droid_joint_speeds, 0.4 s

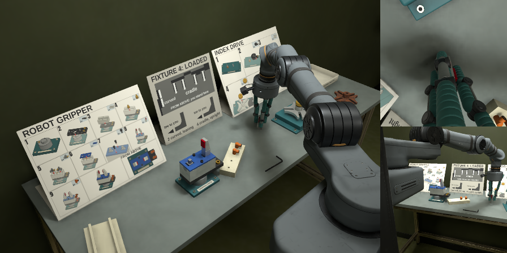R joints 31 6 85 27 -22 79 16, 618 -389 38, 2 0 -100, -97 -26 -2, 25. Torso joints 871. Base. Camera -95 592 884, 61 -52 -59, -65 -76 -1

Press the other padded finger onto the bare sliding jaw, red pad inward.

[-0.06, 0.07, -0.14, 0.17, 0.01, -0.04, 0.00, 1.00, 0.000, 0.000, 0.000, 0.000]
